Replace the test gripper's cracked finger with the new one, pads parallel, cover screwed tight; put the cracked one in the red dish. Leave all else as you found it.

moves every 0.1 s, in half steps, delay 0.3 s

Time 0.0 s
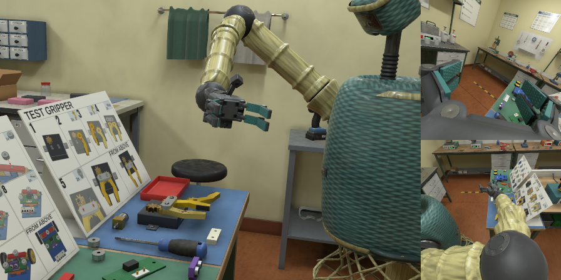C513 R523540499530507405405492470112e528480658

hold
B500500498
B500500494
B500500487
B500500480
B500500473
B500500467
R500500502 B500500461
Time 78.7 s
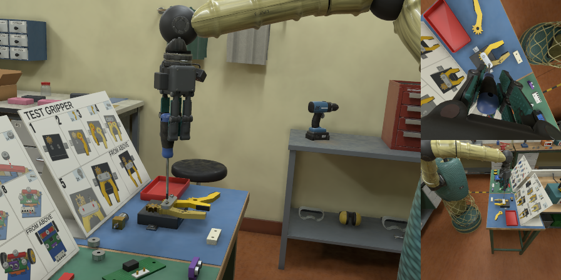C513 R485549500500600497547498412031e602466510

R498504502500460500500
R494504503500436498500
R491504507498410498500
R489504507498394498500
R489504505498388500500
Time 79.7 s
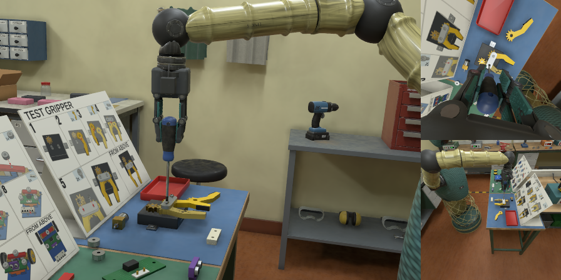C513 R482551502502600500600498502031e598481522

R495504489498390498500
R497504490498388498500
R499504488498388498500
R501504488498388498500
R503504488498388498500
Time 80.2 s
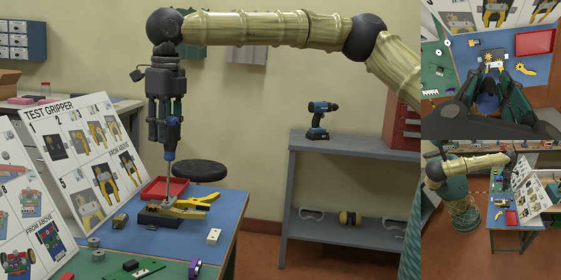C513 R479551500502600502549497587031e594492528

R505504490498390498500
R507504491500388498500e496544522
R509504493500388498500
R511504495500390498500
R510504497500392498500
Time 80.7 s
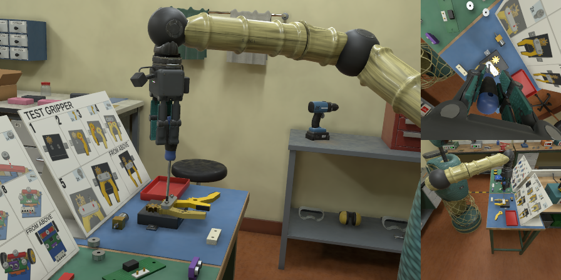C513 R480551497499600503450497586031e593501534

R510504499500394498500
R512504503500394498500
R510504505500404500500
R508504505500422500500e500532514
R504504502500450500500
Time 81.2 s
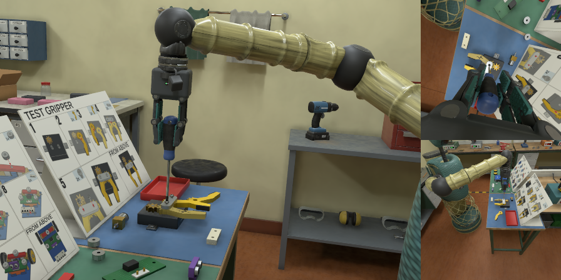C513 R482551495498600502400498502031e593510539

R500504500500478500500
hold
hold
R498496500500506500500
R496486498500518500500
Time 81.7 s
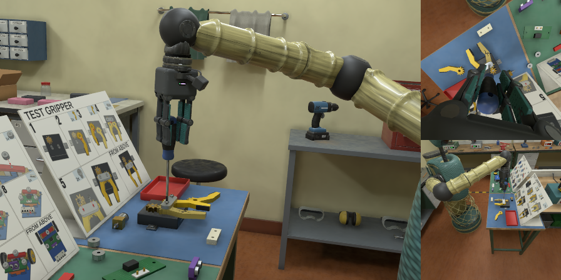C513 R484551496497600500416498446031e594516541

R494486497500540500500
R494492495500562500500
R490500497500584500500
R488500499500600502500
R488498499500606502500
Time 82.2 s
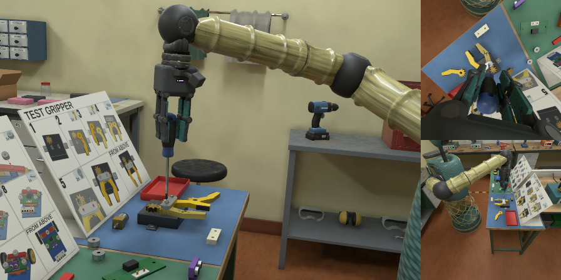C513 R484549496498600500408498460031e593514540

R490496503502608500500e496470483
R491498505500608500500e496472483
R491500507500608502500
R493498509500606502500
R495496510500606500500
